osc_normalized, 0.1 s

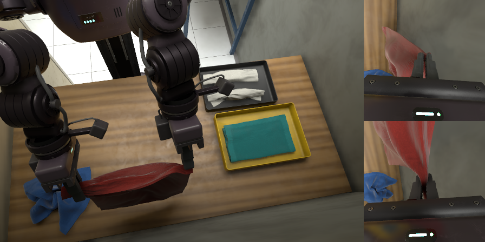R 613 -142 482, 60 -5 -80, 80 -4 60, 7. L 626 84 515, 60 -4 -80, 80 -4 60, 4. Base. Camera 701 29 1012, -30 14 -94, 32 95 3

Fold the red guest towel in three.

[0.041, -0.005, -0.010, 0.001, -0.023, -0.007, 0.99, 0.045, -0.001, -0.001, 0.005, -0.022, -0.006, 1.00, 0.000, 0.000, 0.000]
